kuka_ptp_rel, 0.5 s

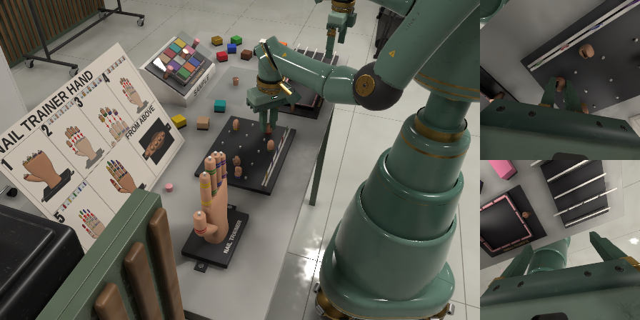R joints 6 -1 -9 100 48 -132 57, 366 -189 107, 0 0 -100, 0 -100 0, 110. L joints 18 16 -28 78 54 -103 20, 404 213 35, -1 -1 -100, 57 82 -1, 17. Torso joints 498. Base. Camera 46 1017 693, 36 -65 -67, -87 -49 1

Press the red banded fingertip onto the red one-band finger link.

R: PTP_REL {A1 -0.04, A2 -0.01, A3 0.00, A4 0.06, A5 0.00, A6 -0.02, A7 0.01}
L: PTP_REL {A1 -0.52, A2 0.54, A3 1.34, A4 4.66, A5 2.73, A6 -5.69, A7 3.06}
L: GRIP(0.2)
